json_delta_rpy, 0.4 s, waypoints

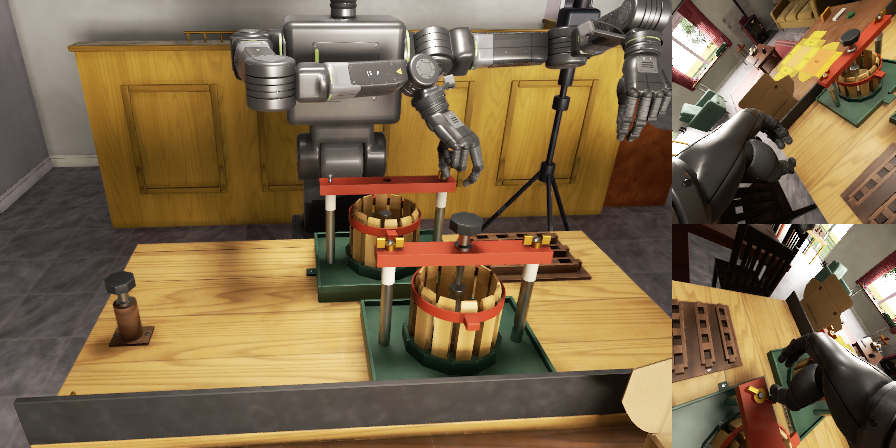R 332 220 252, 0 0 -100, 71 70 0, 37, tips 17 23 124, 24 75 125, 7 76 126, -10 40 66, -22 39 60. L 419 506 371, 0 0 -100, -96 26 0, 19, tips 15 -29 125, 24 -64 126, 7 -64 126, -10 -40 66, -21 -39 60. Base. Camera 1340 -110 674, -88 7 -46, 7 100 0

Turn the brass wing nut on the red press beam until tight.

{"right": {"position": {"x": -22.5, "y": -14.3, "z": -1.0}, "rotation": {"roll": -0.1, "pitch": 0.1, "yaw": 0.2}, "grip": 0.45, "thumb": {"thumb_x": -4.1, "thumb_y": -6.1, "thumb_z": 1.5}, "index": {"index_x": 0.0, "index_y": 0.1, "index_z": 0.0}, "middle": {"middle_x": 0.0, "middle_y": 0.1, "middle_z": 0.0}, "ring": {"ring_x": 0.0, "ring_y": 0.0, "ring_z": 0.1}, "little": {"little_x": 0.3, "little_y": 0.0, "little_z": -0.8}}, "left": {"position": {"x": -0.1, "y": -0.3, "z": -0.7}, "rotation": {"roll": 0.1, "pitch": 0.0, "yaw": 0.0}, "thumb": {"thumb_x": 0.0, "thumb_y": 0.1, "thumb_z": 0.0}, "index": {"index_x": 0.0, "index_y": -0.1, "index_z": 0.0}, "middle": {"middle_x": 0.0, "middle_y": -0.1, "middle_z": 0.0}, "ring": {"ring_x": 0.0, "ring_y": 0.0, "ring_z": 0.1}, "little": {"little_x": 0.2, "little_y": 0.0, "little_z": 0.0}}, "base": {"forward": 0.0, "left": -0.1, "turn_left": 0.0}}
